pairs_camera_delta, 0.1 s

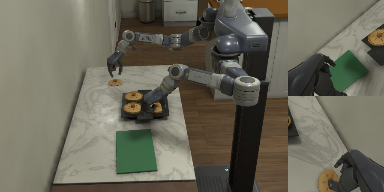R -167 -130 2164, 4 87 49, -81 31 -49, 22, tips 15 21 124, 15 73 126, 6 43 74, -10 40 66, -22 39 59. L 40 76 1622, 3 87 50, 100 -3 -1, 55, tips 15 1 125, 15 -94 125, 6 -43 74, -10 -40 66, -21 -39 59. Base. Camera 1021, -3 -87 -49

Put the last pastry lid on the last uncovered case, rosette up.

R: position x=-8 y=+6 z=+25 rotation rx=+0.0 ry=-0.4 rz=-0.3 grip=+1 thumb thumb_x=+0 thumb_y=+1 thumb_z=+0 index index_x=+0 index_y=+0 index_z=+0 middle middle_x=+0 middle_y=+0 middle_z=+0 ring ring_x=+0 ring_y=+0 ring_z=+0 little little_x=+0 little_y=+0 little_z=+0 | L: position x=+0 y=+0 z=+0 grip=+1 thumb thumb_x=+0 thumb_y=+0 thumb_z=-1 index index_x=+0 index_y=+0 index_z=+0 middle middle_x=+0 middle_y=+0 middle_z=-1 ring ring_x=+0 ring_y=+0 ring_z=+0 little little_x=+0 little_y=+0 little_z=+0 | base forward=+0 left=+0 turn_left=+0.0
